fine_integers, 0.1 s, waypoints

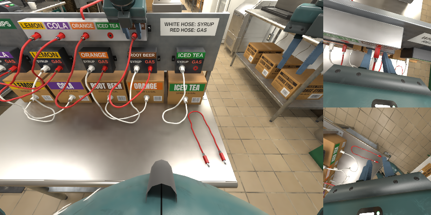R 421 -333 347, -1 -1 -100, -71 -71 1, 30. L 620 99 360, 55 -1 -84, -1 -100 0, 30. Base. Head 0 46. Camera 110 0 514, 70 0 -72, 0 -100 0
42051,-33267,34726,28932,-12013,-105,3021,61999,9884,36045,30089,-227,8946,3045,0,0,0,-10,7991

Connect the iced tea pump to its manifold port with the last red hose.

42050,-33262,34730,29013,-11846,63,3021,61848,9884,36345,30064,-174,8963,3045,4,-71,-1,-192,7865
